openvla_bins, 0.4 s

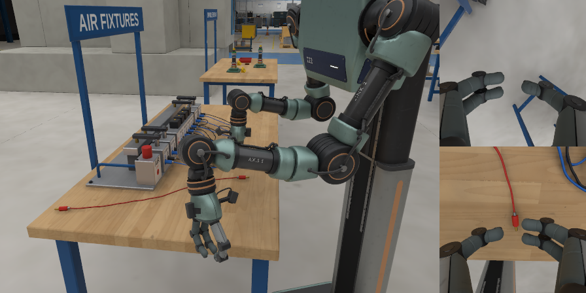R 67 57 1281, 0 93 37, 7 -37 93, 23, tips 0 -21 129, 12 20 130, -12 20 131. L -12 239 739, 16 98 11, 49 2 -87, 23, tips 0 20 130, 12 -19 130, -12 -20 131. Base. Camera 584, -1 -93 -37

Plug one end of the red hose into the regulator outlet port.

128 128 129 128 128 128 47 128 128 128 128 128 128 128 128 128 128 127 129 128 128 128 47 128 128 128 128 128 128 128 128 128 128 127 128
